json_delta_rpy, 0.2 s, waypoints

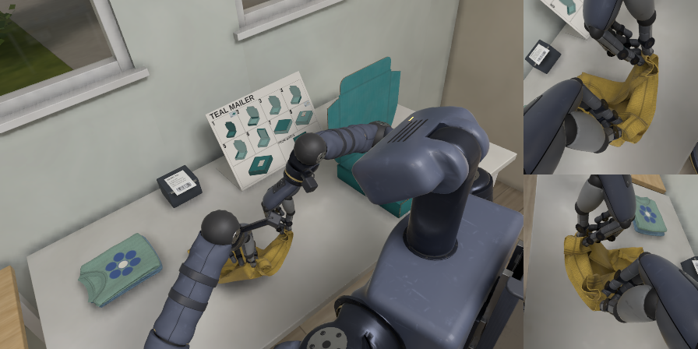R 396 -18 191, -17 1 -99, 69 71 -11, 0, tips 15 40 125, 21 56 126, 2 53 126, -13 47 122, -28 49 109. L 401 99 178, -17 1 -99, -75 65 13, 0, tips 15 -38 124, 22 -52 126, 5 -51 125, -13 -47 121, -28 -49 109. Base. Camera -74 425 902, 59 -50 -63, -73 -67 -14

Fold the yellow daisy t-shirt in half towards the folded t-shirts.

{"right": {"position": {"x": 1.3, "y": 0.4, "z": -1.1}, "rotation": {"roll": 0.0, "pitch": 0.1, "yaw": 0.0}, "thumb": {"thumb_x": 6.1, "thumb_y": 44.6, "thumb_z": -26.8}, "index": {"index_x": -2.5, "index_y": -26.5, "index_z": -13.0}, "middle": {"middle_x": 2.5, "middle_y": -14.3, "middle_z": -8.1}, "ring": {"ring_x": 0.0, "ring_y": 0.6, "ring_z": 0.0}, "little": {"little_x": 0.2, "little_y": 0.8, "little_z": -0.1}}, "left": {"position": {"x": 1.6, "y": 0.1, "z": -0.7}, "rotation": {"roll": 0.0, "pitch": 0.1, "yaw": 0.0}, "thumb": {"thumb_x": 5.9, "thumb_y": -41.5, "thumb_z": -24.4}, "index": {"index_x": -3.9, "index_y": 26.1, "index_z": -13.1}, "middle": {"middle_x": 0.5, "middle_y": 12.0, "middle_z": -7.0}, "ring": {"ring_x": 0.0, "ring_y": 0.2, "ring_z": -0.1}, "little": {"little_x": 0.1, "little_y": 0.0, "little_z": 0.0}}, "base": {"forward": 26.5, "left": 0.1, "turn_left": 0.4}}
